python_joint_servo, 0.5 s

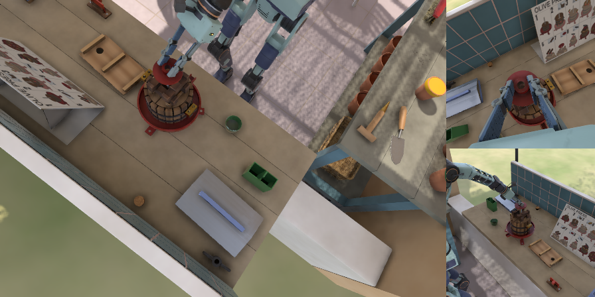R joints 13 21 27 109 115 -22 73, 656 47 315, 66 -9 -75, -14 -99 -1, 33. Torso joints 394. Base. Camera 944 368 1019, -29 -6 -96, -67 73 16
arm.servo_j([0.224, 0.373, 0.463, 1.906, 2.003, -0.388, 1.268])
arm.gripper.move(0.033)
torso.move(0.394)
base.move(0.000, 0.000, 0.000)

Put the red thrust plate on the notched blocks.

arm.servo_j([0.196, 0.382, 0.431, 1.914, 1.942, -0.373, 1.331])
arm.gripper.move(0.022)
